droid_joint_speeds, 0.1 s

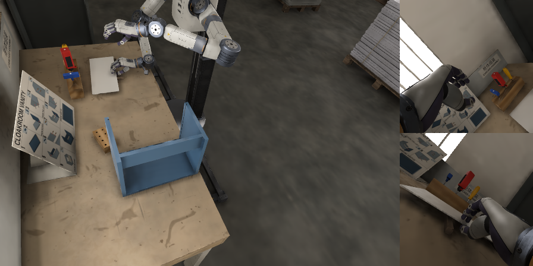R joints 40 4 -100 76 -42 -90 110, 536 57 875, 73 -8 -68, 68 -7 73, 12, tips 15 34 124, 24 61 125, 7 60 125, -10 40 66, -21 39 59. L joints 46 85 -38 121 77 -27 14, 552 296 1246, 51 -27 -82, -72 38 -57, 40, tips 15 -20 124, 21 -74 126, 4 -75 125, -12 -75 122, -27 -77 109. Torso joints 817. Base. Camera 710 1360 1888, -37 -53 -76, -90 40 16

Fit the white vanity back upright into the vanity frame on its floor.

[0.00, 0.00, 0.00, 0.00, 0.00, 0.00, 0.00, 0.95, 0.001, 0.018, 0.000, 0.000, -0.012, 0.000, 0.000, -0.016, 0.000, 0.000, 0.000, 0.000, 0.000, 0.000, 0.000, 0.00, 0.00, 0.00, 0.00, 0.00, 0.00, 0.00, 0.58, 0.000, 0.000, 0.000, 0.000, 0.000, 0.000, 0.000, 0.000, 0.000, 0.000, 0.000, 0.000, 0.000, 0.000, 0.000, 0.000, 0.000, 0.000, 0.00]
